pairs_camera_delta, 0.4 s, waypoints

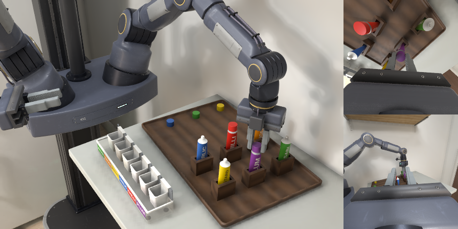R -263 -38 907, 97 -22 3, 15 54 -83, 26. L 223 81 1049, 2 84 55, 89 24 -39, 25. Base. Camera 782, -2 -83 -55

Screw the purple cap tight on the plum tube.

R: position x=+0 y=+0 z=+0 | L: position x=+0 y=+0 z=+0 rotation rx=+0.9 ry=+45.3 rz=+29.9 grip=-3 | base forward=+0 left=+0 turn_left=+0.0
